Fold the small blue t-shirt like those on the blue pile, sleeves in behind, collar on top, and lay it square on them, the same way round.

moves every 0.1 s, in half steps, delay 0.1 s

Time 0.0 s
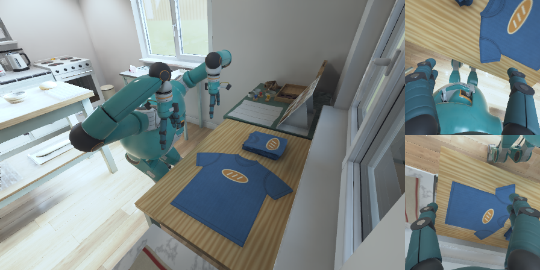C533 R466597402499600499523501597126t500425646i512574647m488574647e409574369 L512602467500600500478500402126t500575645i512426647m488426647e531559538

hold
B500498498
B499494492
B497488485
B496482477
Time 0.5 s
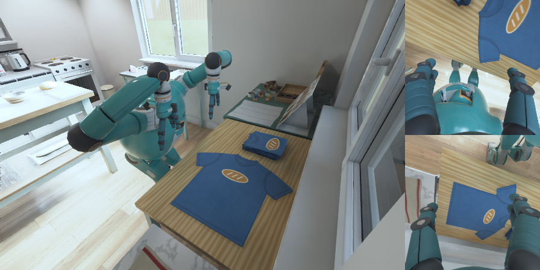C533 R463597399499600499525501597126t500425646i512574647m488574647e405574367 L511602463500600499476499403126t500575645i512426647m488426647e530559533

B494476470
B493471464
B493468461
B492467458
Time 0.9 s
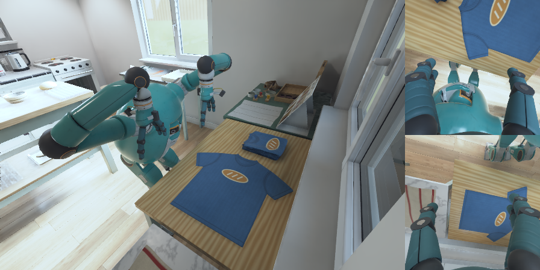C533 R448597387499600499533501594126t500425646i512574647m488574647e391574362 L502602446500600500468500405126t500575645i512426647m488426647e528559518

B491466456
B491465456
B492466458
B493469460
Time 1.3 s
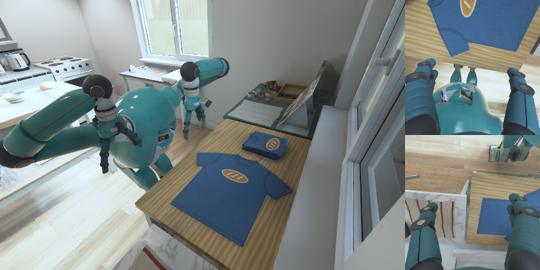C533 R425597372499600500545501589126t500425646i512574647m488574647e366574354 L486602424500600500456500410126t500575645i512426647m488426647e522559491

B493472464
B494476470
B496481477
B497487484
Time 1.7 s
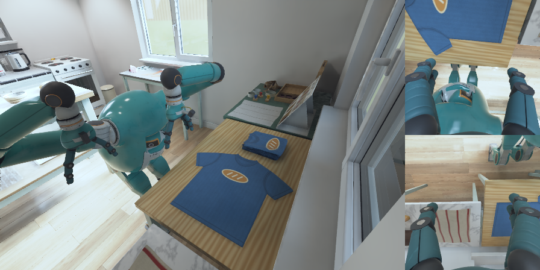C533 R406597362499600500554501584126t500425646i512574647m488574647e344574351 L472602407500600500447500415126t500575645i512426647m488426647e514559470

B499494491
hold
hold
hold
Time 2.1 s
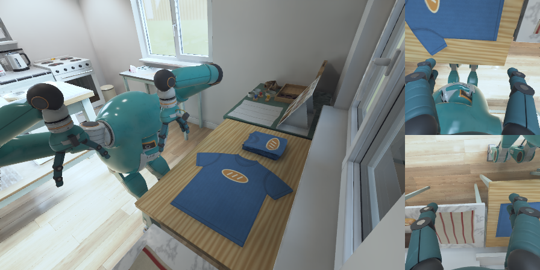C533 R402597361499600500556501583126t500425646i512574647m488574647e337574350 L469602404500600500445500417126t500575645i512426647m488426647e511559464

hold
hold
hold
hold
L515500501500496500500t500492500i500508500m500509500
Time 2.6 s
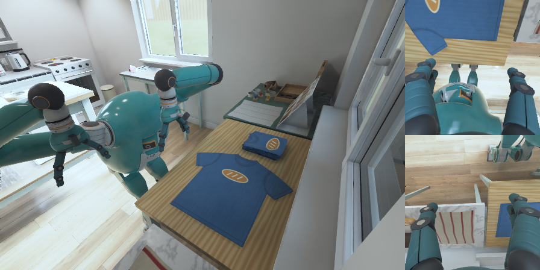C533 R402597360499600500556501583126t500425646i512574647m488574647e338574350 L469602404500600500445500417126t500575645i512426647m488426647e511559464

L529500502500492500500t500488500i500512500m500512500
L549502502500486500500t500489500i500511500m500511500
L564502503500482500500t500491499i500511499m500511499
L577504505500478500500t500493500i500511500m500511500
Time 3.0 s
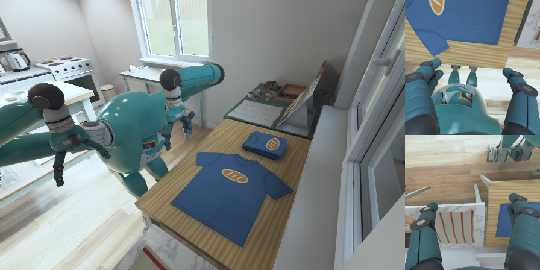C533 R402597360499600500556501583126t500425646i512574647m488574647e338574350 L475602404500600500450500414110t500564646i512437647m488437647e514559466

L583506506500476500500t500494500i500511500m500511500
L585508507500474500500t500494500i500512500m500512500
L583510508500474500500t500493500i500512500m500512500
L581512508500474500500t500492500i500512500m500512500
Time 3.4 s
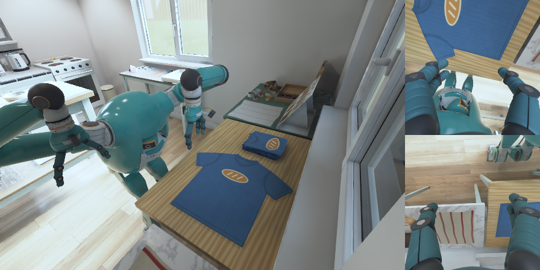C533 R402597360499600500556501583126t500425646i512574647m488574647e338574350 L492604406500600500466499406089t500556646i512450647m488450647e519562473

L579514508502474498500t500492500i500512500m500512500
L577514507502474498500t500491500i500512500m500511500
L575514507500472500500t500491500i500505500m500505500
L571516510500474500500t500491500i500505500m500504500e511506522
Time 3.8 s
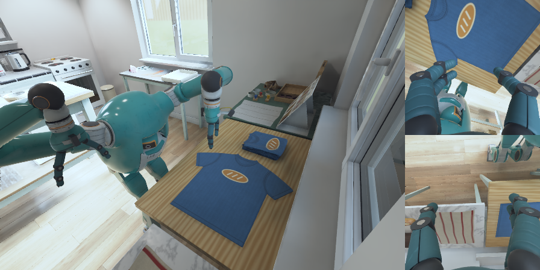C533 R402597360499600500556501583126t500425646i512574647m488574647e338574350 L510606407500600500485500401065t500547646i512464647m488465647e523566478

L568516511500474498500t500489500
L563516510500474498500t500497499i500504499m500504499
L561518510500474500500t500487497i500512497m500513497
L560518512500474500500t500499500i500501500m500501500
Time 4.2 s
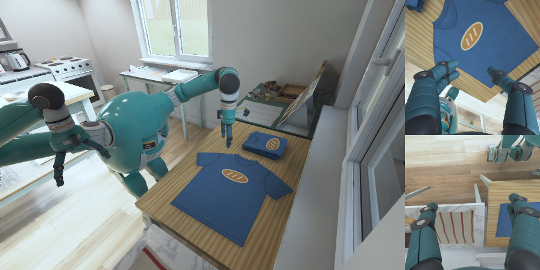C533 R402597360499600500556501583126t500425646i512574647m488574647e338574350 L524610409500600500505500400050t500536646i512469647m488468647e526567482

L558518513500474500500t500488498i500506499m500507499
L554520514500472498500t500501501i500494501m500494501
L552524514500472498500i500495501
L551526512500472500500
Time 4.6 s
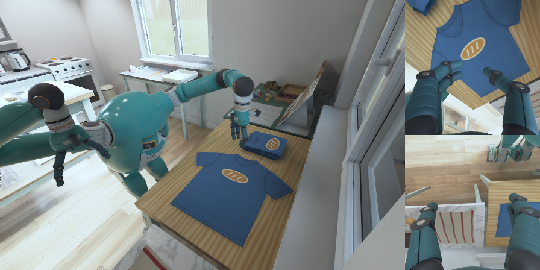C533 R402597360499600500556501583126t500425646i512574647m488574647e338574350 L538615413500600500528500404039t500529645i512473646m488473646e528571485

L549528512500472500500
L550534514500472500500
L548534515500472500500
L546536515500472500500
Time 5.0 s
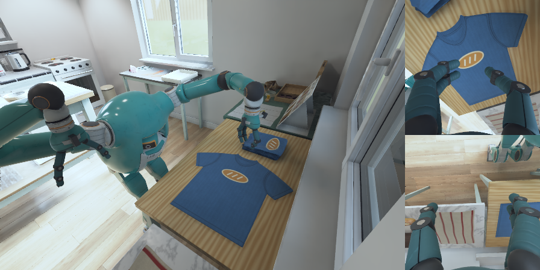C533 R402597360499600500556501583126t500425646i512574647m488574647e338574350 L548620415500600500545500411045t500531645i512469647m488469646e529574486

L542538514500472498500
L540542514500472498500
L540542514500472500500
L538544515500472500500
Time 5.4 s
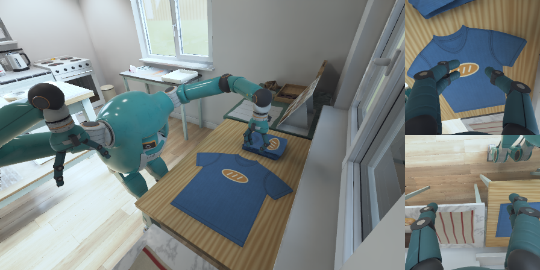C533 R402597360499600500556501583126t500425646i512574647m488574647e338574350 L557629418500600500563500422045t500532645i512469647m488469646e531578488

L534544516500474500500
L530542516500476500500
L526536515500478500500
L517528511500484498500
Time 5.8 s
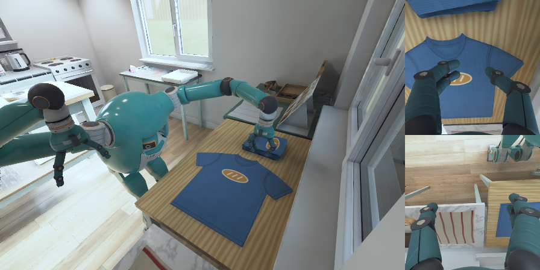C533 R402597360499600500556501583126t500425646i512574647m488574647e338574350 L566639422499600500578500438045t500532645i512469647m488469646e533584489

L511520506500488498500
L505510503
hold
hold
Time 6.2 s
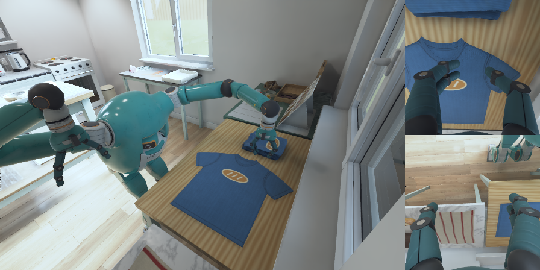C533 R402597360499600500556501583126t500425646i512574647m488574647e338574350 L568643423500600500583500444045t500532645i512469647m488469646e533585490

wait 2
R500500498
R499500496502500498500
R499500496
R501502494502500498500e498506498
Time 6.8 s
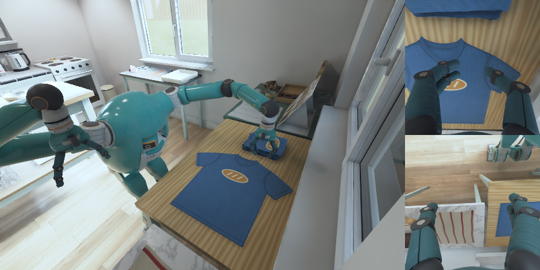C533 R402597360500600500556500583126t500425646i512574647m488574647e337574350 L568643423500600500582500443045t500532645i512469647m488469646e533585490

R500502492504500497500e497512496
R500502492503500495500e496512499
R500502490503500495500e492510502
R500504488505500495500e490512502
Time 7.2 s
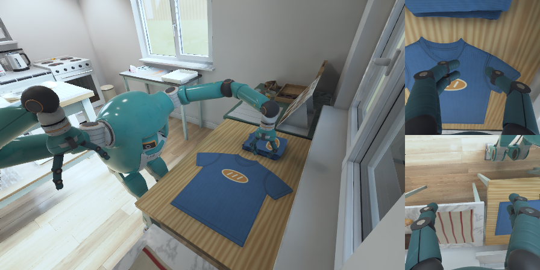C533 R402598358503600503556496583126t500425646i512574647m488574647e336577350 L568643423500600500582500443045t500532645i512469647m488469646e533585490

R499504486507500493500e490514502
R501506484507500493500e490518500
R500506482507500493500e492518500
R502508479506500491500e492522500
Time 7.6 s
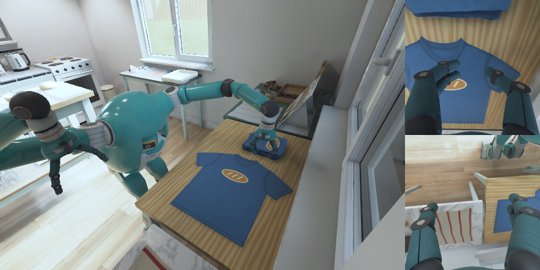C533 R402599355508599507556490582126t500425646i512574647m488574647e334579350 L568643423500600500582500443045t500532645i512469647m488469646e533585490

R502510479506500491500e490524500
R501512477508500490500e491528498
R501512475510500488500e493530497
R503514473509498486500e491534498
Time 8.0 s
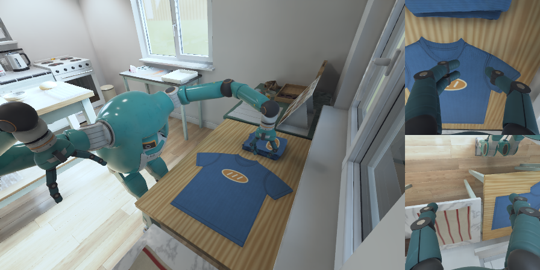C533 R403601350517598514554479581126t500425646i512574647m488574647e332586350 L568643423500600500582500443045t500532645i512469647m488469646e533585490

R505518473509498486500e493534497
R507522472509498486500e497540495
R508524470511498485500e499540494
R512528469511496485500e504542491
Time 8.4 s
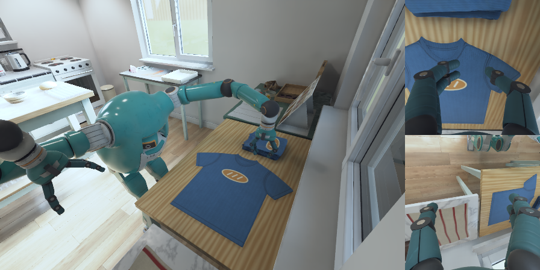C533 R405606344527594522550467580126t500425646i512574647m488574647e331594349 L568643423500600500582500443045t500532645i512469647m488469646e533585490

R514530471511494485500e504546491
R516534470511494483500e508546490
R520536469513494483500e512550487
R525538472513492483500e518550486 Le500498500
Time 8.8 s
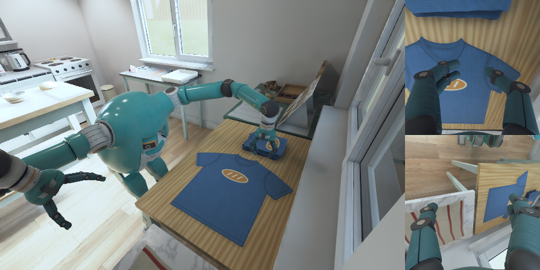C533 R408613338536587532542454578126t500425646i512574647m488574647e333604347 L568643423500600500582500443045t500532645i512469647m488469646e533585490

R531542473511492483500e523552485
R538546476511490483500e527550484
R545546481511488483500e533550483
R550548484511488485500e537548482
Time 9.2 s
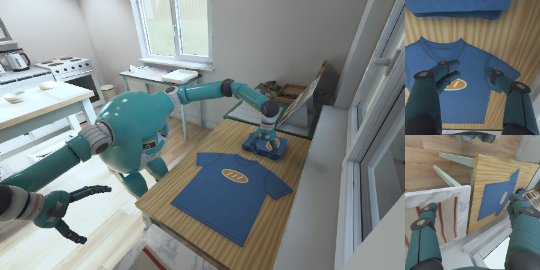C533 R415621333543580542531443577126t500425646i512574647m488574647e337612344 L568643423500600500582500443045t500532645i512469647m488469646e533585490

R554548487509486486500e543544481
R561548490509484486500e547544482
R567548497507484486500e555542481
R572548502507482486500e558540482
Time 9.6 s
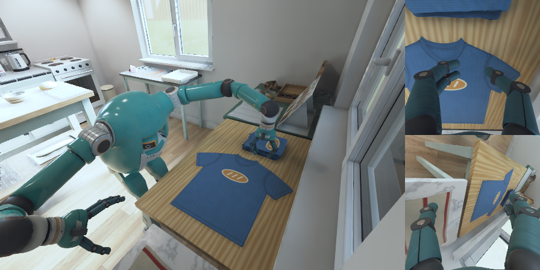C533 R428631331546571553515435575126t500425646i512574647m488574647e346622340 L568642423500600500582500443045t500532645i512469647m488469646e533585490

R577546509505480487500e563534481
R580542514504480489500e568528482
R583540518502480489500e570522484
R586538523500478490500e574516485
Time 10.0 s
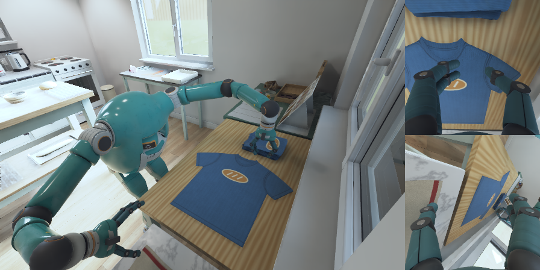C533 R445641334543565563498431573126t500425646i512574647m488574647e360629336 L568643423500600500582500443045t500532645i512469647m488469646e533585490

R586534530498476490500e576508484
R584530534496476491500e577504486
R582526534494476493500e578500490
R581524537491476494500e580492492
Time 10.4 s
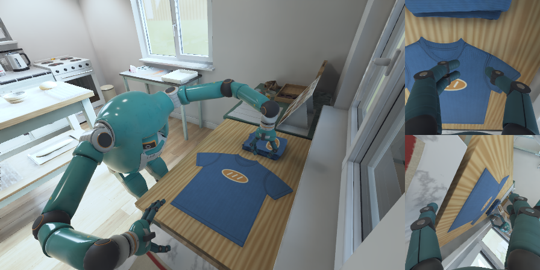C533 R463648340535563569480433571126t500425646i512574647m488574647e377632333 L568643423500600500582500443045t500532645i512469647m488469646e533585490

R577522539489474494500e578484494
R573518540487474495500e575478495
R569514537485476495500e573474497
R564512534483476495500e571470500
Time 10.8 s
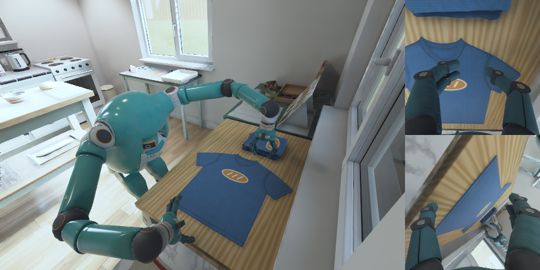C533 R479653349524568569463440571126t500425646i512574647m488574647e394629331 L568643423500600500582500443045t500532645i512469647m488469646e533585490

R562510532483476495500e568464503
R557508527481478496500e564460505
R551504522479478496500e561458508
R544502517477480497500e557458509
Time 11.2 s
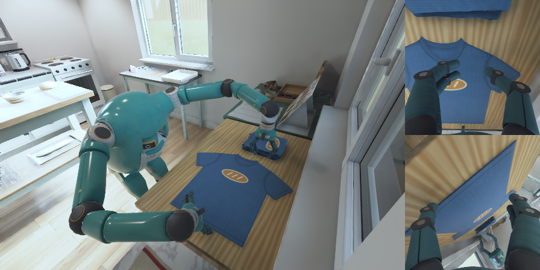C533 R493655356513578562447453570126t500425646i512574647m488574647e413619332 L568642423500600500582500443045t500532645i512469647m488469646e533585490

R542500514477480499500e553456512
R538496508475480499500e548448513
R533496503475482497500e541450512
R530494498475482497500e538454515
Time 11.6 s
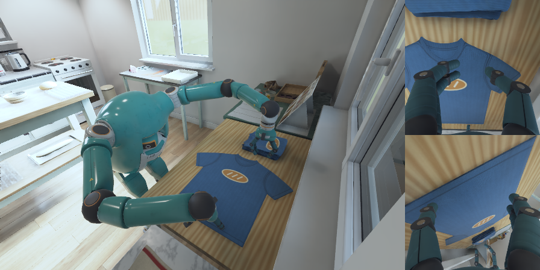C533 R501655357505587548435466568126t500425646i512574647m488574647e424609335 L568643423500600500582500443045t500532645i512469647m488469646e533585490

R527492494475484499500e538458517 L500500500
R525490491475486499500e534454516
R522488487477486499500e526454515
R521482483477486499500e526456517
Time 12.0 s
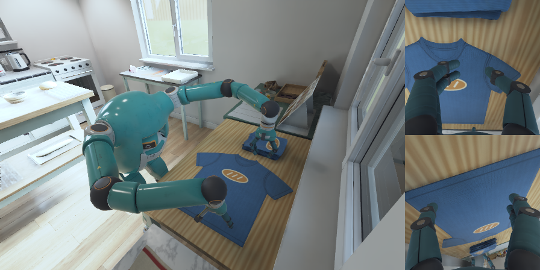C533 R507653355501595532427479565126t500425646i512574647m488574647e431599338 L568643423500600500582500443045t500532645i512469647m488469646e533585490

R519482482477488499500e520458516
R515482483479490498500e519462514
R514480481482492500500e513464516
R512480481482492500500e515466515
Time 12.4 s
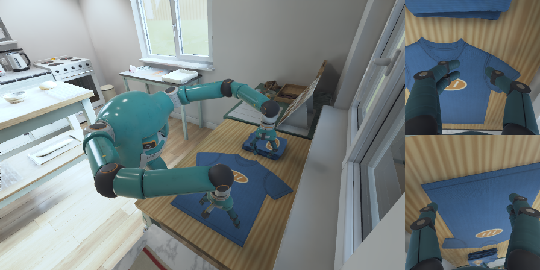C533 R510650351500598519422488562126t500425646i512574647m488574647e434593341 L568642423500600500582500443045t500532645i512469647m488469646e533585490

R511480482484492499500e511470512
R509478482485494499500e509472513
R507482484487496498500e510476510
R505484487488496500500e506484509
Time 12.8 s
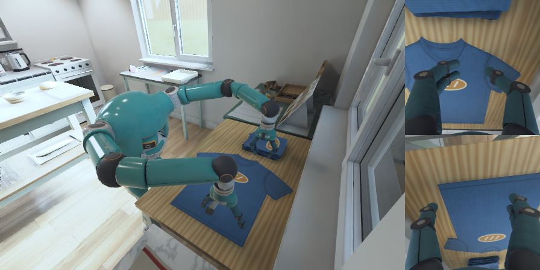C533 R512646347500600508419496559126t500425646i512574647m488574647e437586344 L568643423500600500582500443045t500532645i512469647m488469646e533585490

R506486489490496500500e506484509
R504490491492498500500e504484507
R503492493
R501496496498498500500
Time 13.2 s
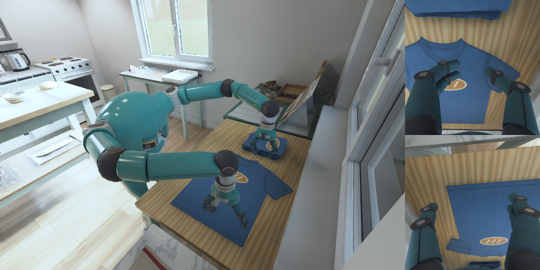C533 R513643344500600501418500557126t500425646i512574647m488574647e438582346 L568643423500600500582500443045t500532645i512469647m488469646e533585490

hold
R500500500
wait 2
R500502500t500503500i500497500m500497500 L500502500
R500506500t500512500i500489500m500489500 L500506500
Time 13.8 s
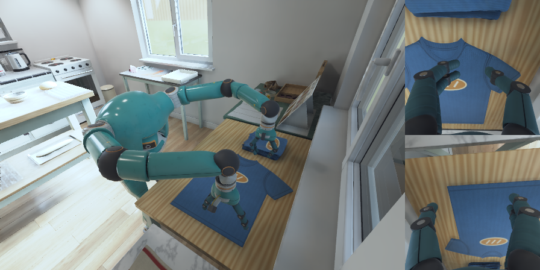C533 R513643344500600500417500556126t500425646i512574647m488574647e438582346 L568643423500600500582500443045t500532645i512469647m488469646e533585490

R500510500i500488500m500488500 L500510500
R500512500t500510499i500489499m500489499 L500512502
R500514500t500507499i500490499m500490499 L500514502
R502516502t500506500i500489500m500489500 L500516502
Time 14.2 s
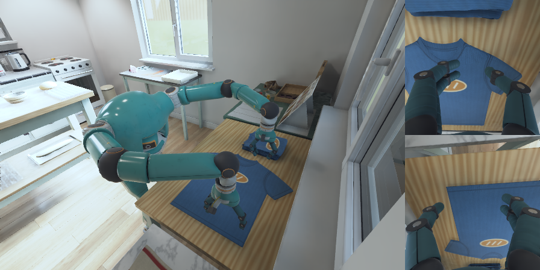C533 R513645344500600500417500556104t500438646i512559647m488559647e438583346 L568645424500600500582500443045t500532645i512469647m488469646e534586490

R502518502t500506500i500488500m500488500 L500516500
R500518500t500506500i500487500m500487500 L500516500
R500516500t500508500i500488500m500488500 L500518500
R500516500t500508500i500488500m500488500 L500518502
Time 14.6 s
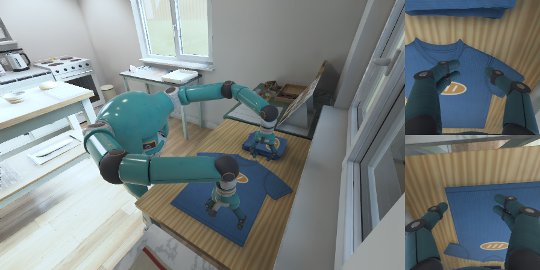C533 R513649344500600500417500556079t500447645i512543646m488543646e439585345 L568649424500600500583500443045t500532645i512469647m488469646e534588490

R502518500t500509500i500488500m500488500 L500518502
R502518500t500509500i500495500m500495500 L500516500
R500516500t500509500i500495500m500495500 L500516500
R500516502t500509500i500497500m500497500 L500516500
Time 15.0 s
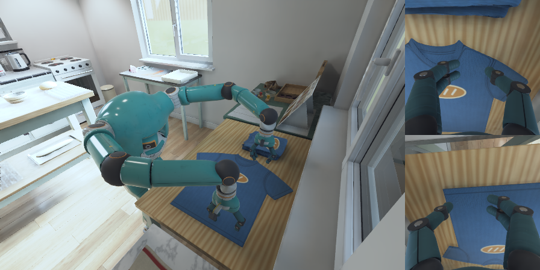C533 R514652344500600500417500556061t500456646i512534647m488534647e439586345 L568652424500600500582500443045t500532645i512469647m488469646e534589490

R500516500t500501500i500499500m500499500 L500518502
R500518500t500509499i500492499m500492499 L500518502
R500518500t500503500i500499500m500499500 L500516502
R502516502t500505500 L500516500e500498498
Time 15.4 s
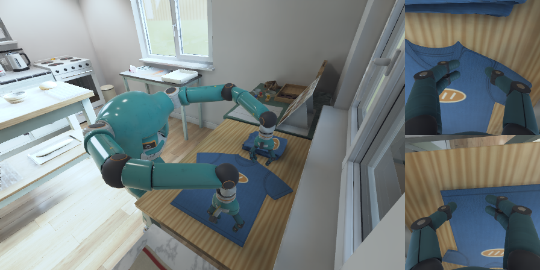C533 R513656344500600500417500556047t500465645i512529646m488529646e439589345 L568656424500600500583500443045t500532645i512469647m488469646e535591491

R502516502t500507499i500497499m500497499 L500516500e500500498
R500516500t500503500i500501500m500501500 L500516500
R500516500t500501500 L500518500
R500518500 L500516500
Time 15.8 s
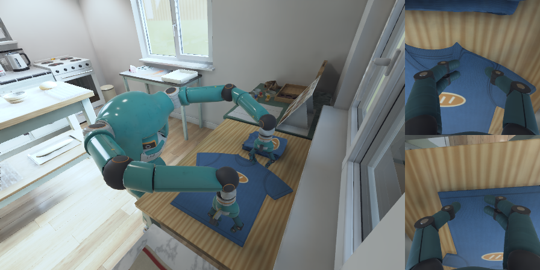C533 R514660344500600500417500556044t500469645i512530646m488530646e439590345 L568660424500600500582500443045t500532645i512469647m488469646e535592490

R502516500 L500514502
R502512502 L500514502
R500508502 L500510502
R500506500 L500506500
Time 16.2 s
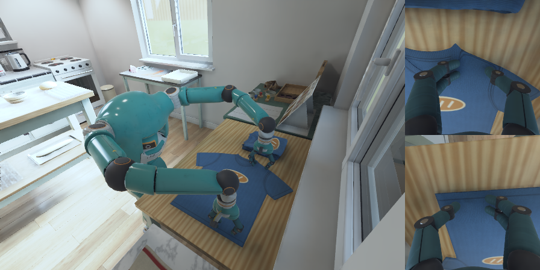C533 R514662344500600500417500556045t500468645i512531646m488531646e440591345 L568663425500600500582500443045t500532645i512469647m488469646e535593490

R500504498
R500502500
L500500500
hold
hold
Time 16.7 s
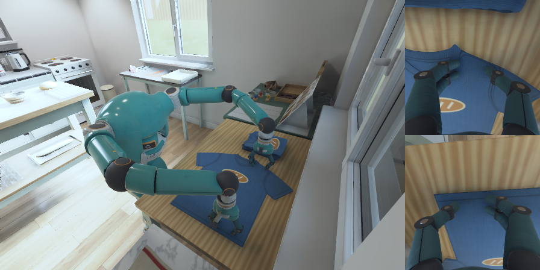C533 R514663344500600500417500556045t500468645i512531646m488531646e440592345 L568663425500600500582500443045t500532645i512469647m488469646e535594490

R500502500 L500504500
R500506500 L500506500
R500508500 L500508500
R500508500 L500508500
R500508500
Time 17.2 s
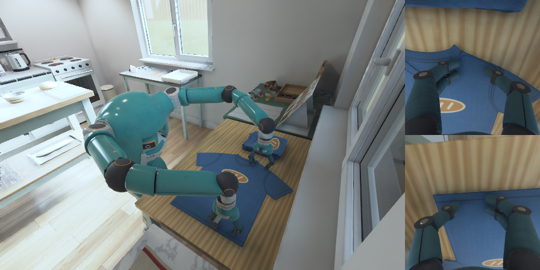C533 R514664344500600500417500556045t500468645i512531646m488531646e440593345 L568663425500600500583500444045t500532645i512469646m488469646e535594490

R502508500 L500508500m500500501
R502508500
R500506500 Lt500501501
R500506500
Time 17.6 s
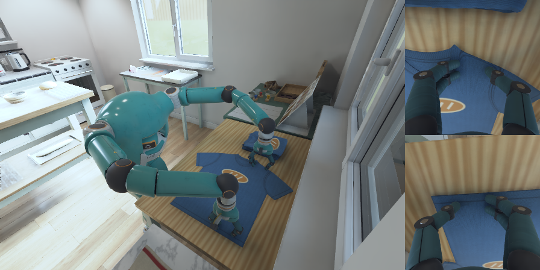C533 R514666344500600500417500556045t500468645i512531646m488531646e440593345 L568663425500600500582500443045t500532646i512469646m488469647e535594490

R502508500 Lm500499501
Lt500501500
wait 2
Rt500504500i500496500m500496500 Lt500495500i500504500m500505500
hold
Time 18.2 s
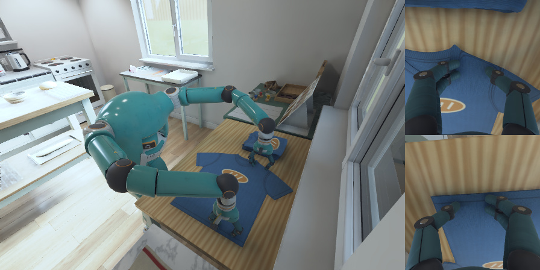C533 R514666344500600501417499556044t500469645i512530646m488530646e440594345 L568663425500600500582500443045t500531646i512470646m488470647e535594490

Rt500504500m500496500 Lt500495500i500505500m500505500
R500508498t500504500i500496500m500496500 Lt500494500i500504500m500505500
Rt500504500m500496500 Li500504500m500505500
Rt500504500i500496500m500496500 Lt500495500i500504500m500505500
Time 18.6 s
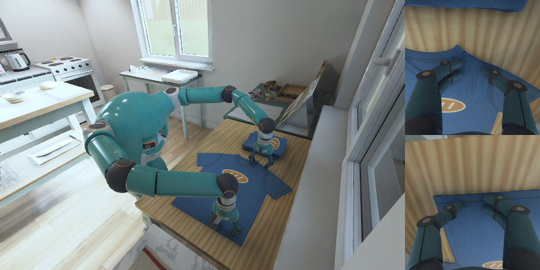C533 R514666345500600501417500556037t500473645i512527646m488527646e440594345 L568663425500600500582500443035t500526646i512474646m488474647e535594490

Rt500504501i500496501m500496501 Lt500495500i500504500m500505500
Rt500504501m500496501 Lt500495500i500504500m500505500
Rt500505500i500496500m500496500 Lt500495500i500504501m500505500
R502508498t500506500i500495500m500495500 Lt500495500i500504501m500505500
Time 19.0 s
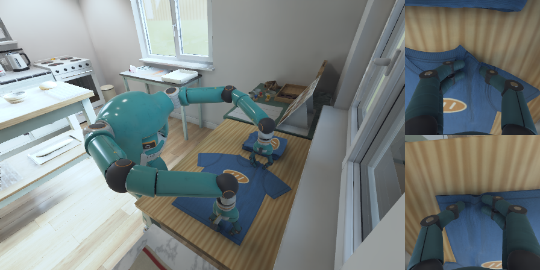C533 R514666345500600501417500556029t500478646i512524646m488524647e440593345 L568663424500600500582499443025t500520646i512478646m488479646e535594490

Rt500506500m500495500 Lt500495500i500504500m500505500
Rt500506499i500496500m500495500 Lt500495500i500505500m500505500
Rt500506499i500496500m500495500 Lt500495500i500505500m500505500
Rt500505500i500496500m500495500 Lt500495500i500504500m500505500
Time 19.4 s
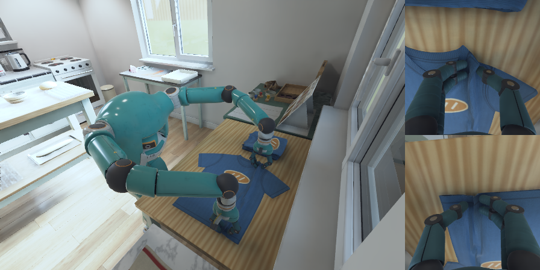C533 R514666345500600501417500556018t500484645i512520646m488519646e440593345 L568663424500600500582499443014t500515646i512483646m488483647e535594490

Rt500504500i500496500m500496500 Lt500495500i500504500m500505500
Rt500504500m500496500 Lt500495500i500504500m500505500
R500508498t500505500i500496501m500496500 Lt500495500i500504500m500505500
Rm500496500 Lt500495500i500504500m500505500
